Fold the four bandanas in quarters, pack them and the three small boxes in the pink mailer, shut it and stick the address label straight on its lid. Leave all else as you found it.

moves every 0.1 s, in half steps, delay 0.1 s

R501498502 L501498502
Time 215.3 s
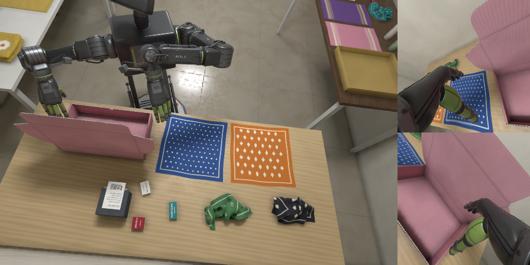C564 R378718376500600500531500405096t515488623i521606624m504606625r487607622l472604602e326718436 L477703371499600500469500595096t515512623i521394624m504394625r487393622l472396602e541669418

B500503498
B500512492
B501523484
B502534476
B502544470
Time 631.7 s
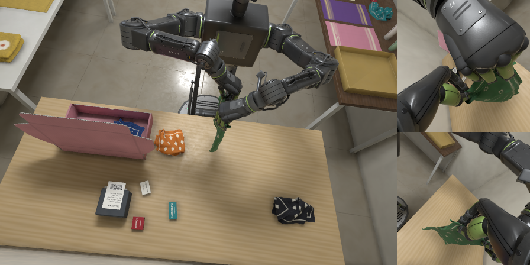C564 R541680376499599489600500493000t516534625i522549625m506549626r488547622l472549609e452647413 L538680347499599488600500492000t515463625i521449626m505449626r487454622l472451609e621647390

B498438499
B498436499
B499435500
B499435500
B499435500
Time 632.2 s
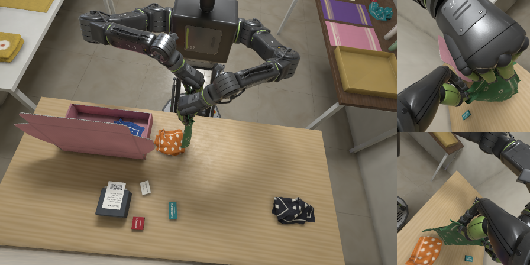C564 R509680379499599489600500493000t516534625i522549625m506549626r488547622l472549609e424647417 L506680351499599488600500492000t515463625i521449626m505449626r487454622l472451609e593647392

B499435500
B499435500
B498436500
B498437500
B499439500
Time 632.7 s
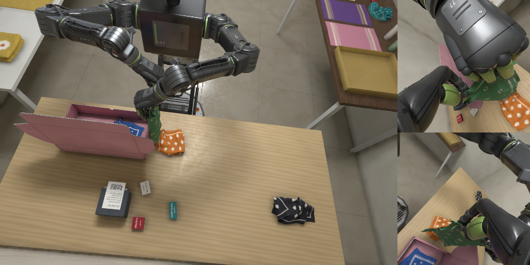C564 R470680383499599489600500493000t516534625i522549625m506549626r488547622l472549609e381647421 L467680355499599488600500492000t515463625i521449626m505449626r487454622l472451609e551647397

B499441500
B499444500
B499447500
B499450500
B499453500
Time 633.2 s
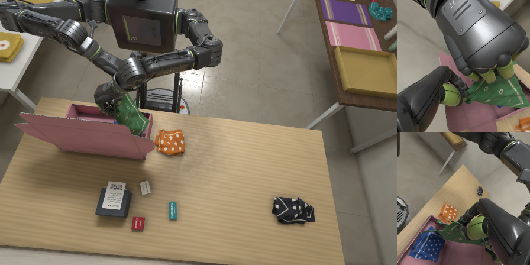C564 R439680386499599489600500493000t516534625i522549625m506549626r488547622l472549609e351647424 L436680357499599488600500492000t515463625i521449626m505449626r487454622l472451609e520647400

B499457500
B499461499
B499465499
B499470500
B500475501
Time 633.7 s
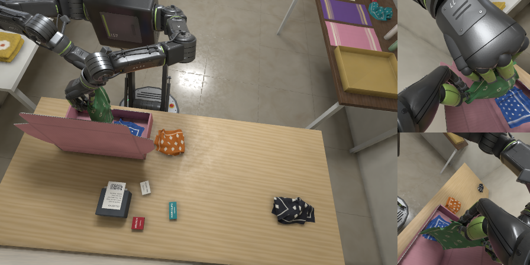C564 R420680389499599489600500492000t516534625i522549625m506549626r488547622l472549609e333647426 L416680360500599488600500492000t515463625i521449626m505449626r487454622l472451609e502647402

B500480500
B500485500
B500490500
B500495500
hold
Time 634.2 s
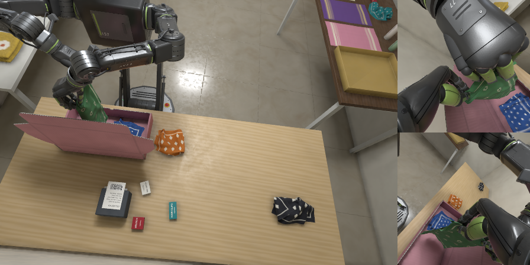C564 R411680389499599489600500492000t516534625i522549625m506549626r488547622l472549609e323647427 L408680360499599488600500492000t515463625i521449626m505449626r487454622l472451609e492647403

hold
hold
hold
hold
hold
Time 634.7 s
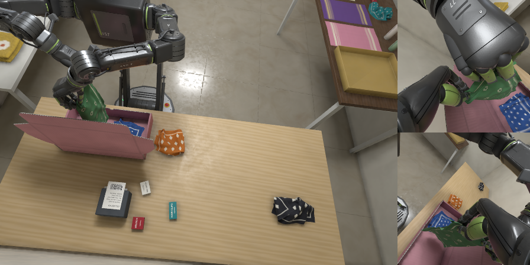C564 R412680389499599489600500492000t516534625i522549625m506549626r488547622l472549609e322647427 L408680360499599488600500492000t515463625i521449626m505449626r487454622l472451609e492647403

hold
hold
hold
hold
hold
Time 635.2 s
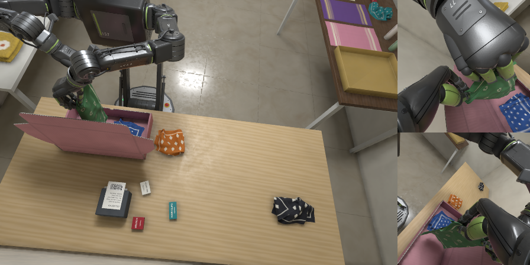C564 R412680389499599489600500492000t516534625i522549625m506549626r488547622l472549609e322647427 L408680360499599488600500492000t515463625i521449626m505449626r487454622l472451609e492647403

hold
hold
hold
hold
hold
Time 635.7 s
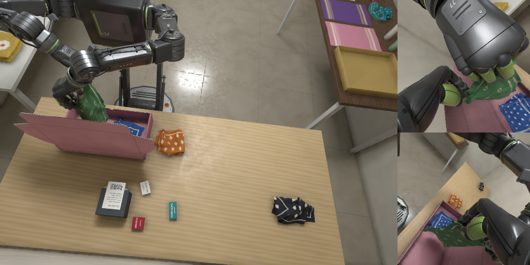C564 R412680389499599489600500492000t516534625i522549625m506549626r488547622l472549609e322647427 L408680360499599488600500492000t515463625i521449626m505449626r487454622l472451609e492647403

hold
R508506498 L508504498
R517514493 L517514493
R524522489 L524524489
R527530487498500501500 L527530487
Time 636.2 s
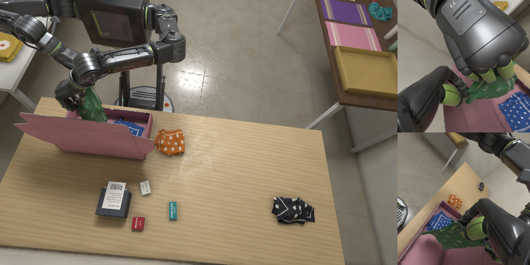C564 R414682388499599489600500492000t516534625i522549625m506549626r488547622l472549609e324647426 L410682359499599488600500492000t515463625i521449626m505449626r487454622l472451609e493648403

R524536489 L524534489
R518538492 L518536492
R513540495499500498500 L513540495
R507542496e502514492 L509542495e508518498
R497538499 L499536498
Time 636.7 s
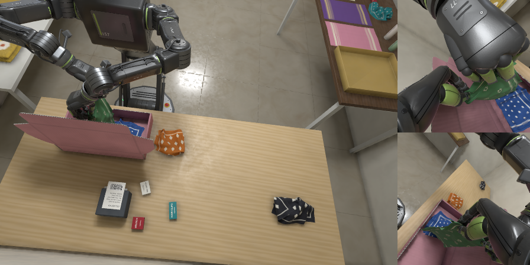C564 R419694385499599488600500492000t516534625i522549625m506549626r488547622l472549609e327652421 L416694356499599488600500492000t515463625i521449626m505449626r487454622l472451609e498655401

R488528502 L488528502498500501500
R471524505 L471526505
R457522505 L457524505
R453524506 L454522507
R457524505 L458520507
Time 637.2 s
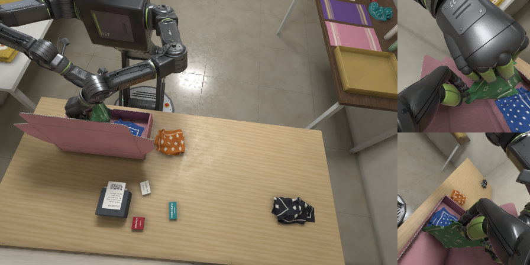C564 R411702385500599488600499492000t516534625i522549625m506549626r488547622l472549609e320657425 L407702356499599488600500492000t515463625i521449626m505449626r487454622l472451609e493658399

R462522505 L463522504
R464520506 L464522506e467506493
R464524506 L464522506
R466524505e478510519 L466522505
R466526505501500502500e478512519 L466526505
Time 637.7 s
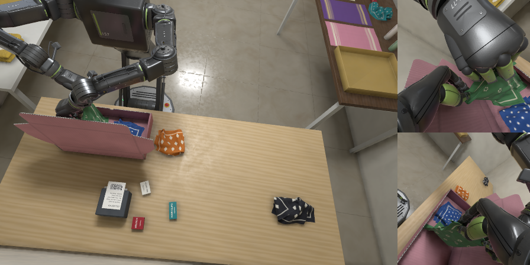C564 R400709386500599488600499492000t516534625i522549625m506549626r488547622l472549609e312662430 L397709357499599488600500492000t515463625i521449626m505449626r487454622l472451609e484660398

R466526505 L468526504
R468528504 L470526503
R468528504 L469528506
R469528506 L469528506
R471528505 L471526505
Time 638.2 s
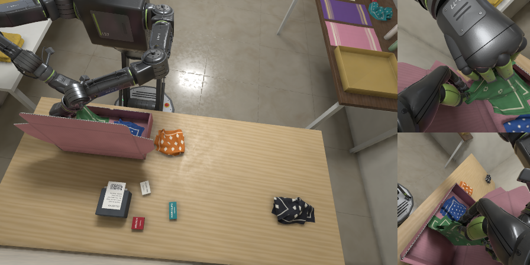C564 R391717387499599488600500492000t516534625i522549625m506549626r488547622l472549609e306667436 L387717358499599488600500492000t515463625i521449626m505449626r487454622l472451609e476665396

R471528505 L471528505
R469530506 L471530505
R469530506 L471530505e464512502
R471530505 L471530505e463512503
R471530505 L471526505498500501500e464524502
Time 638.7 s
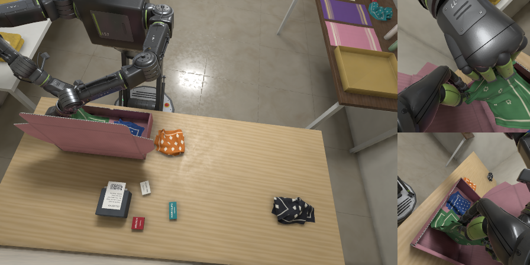C564 R382725387500599488600500492000t516534625i522549625m506549626r488547622l472549609e302672442 L378726358499599488600500492000t515463625i521449626m505449626r487454622l472451609e467669397

R471532505 L473530506e466536501
R472532504 L475532505e467540502
R477530504 L475530505e470538503
R482526505 L481524503e474532507
R489516504 L489514504e485524506
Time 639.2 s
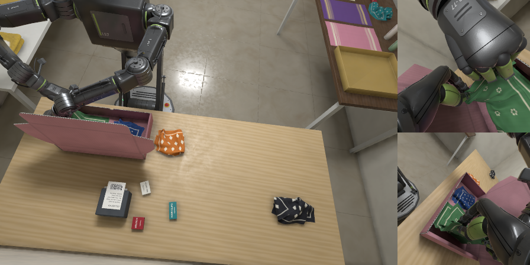C564 R375734388500599488600499492000t516534625i522549625m506549626r488547622l472549609e299676446 L371734359499599488600500492000t515463625i521449626m505449626r487454622l472451609e461677397

R495506503 L497508504
L501502502
hold
hold
hold
hold
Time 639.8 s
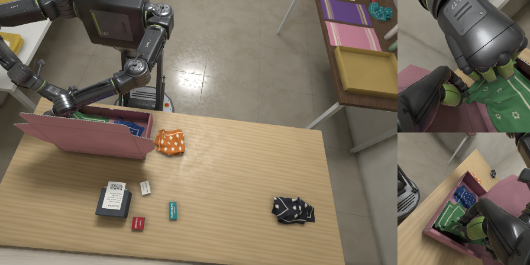C564 R373735388499599488600500492000t516534625i522549625m506549626r488547622l472549609e299676447 L370736359499599488600500492000t515463625i521449626m505449626r487454622l472451609e459680398

L504496503
hold
hold
R504498503
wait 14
R513482499 L514484501
R525466500 L525468500
